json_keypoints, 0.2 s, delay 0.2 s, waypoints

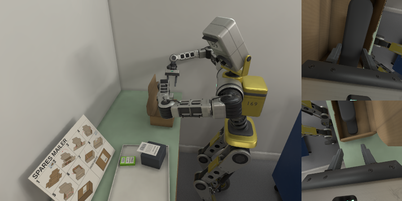R 438 -323 963, -3 44 -90, 100 6 0, 49. L 430 -93 898, 1 -19 -98, -100 -6 0, 55. Base. Camera 155 1002 1641, 28 -81 -52, -95 -30 -5
{"right": {"points": [441.7, -374.8, 1070.7, 403.8, -324.8, 962.7, 473.2, -320.5, 962.8]}, "left": {"points": [428.7, -70.0, 1015.4, 392.8, -95.7, 897.7, 467.8, -91.0, 897.8]}, "base": [0.0, 0.0, 0.000]}

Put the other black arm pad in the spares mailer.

{"right": {"points": [441.4, -373.9, 1070.8, 403.4, -324.1, 962.7, 472.8, -320.2, 962.4]}, "left": {"points": [436.3, -99.8, 933.7, 406.2, -126.0, 816.0, 471.0, -122.1, 816.5]}, "base": [0.2, 0.2, 0.001]}
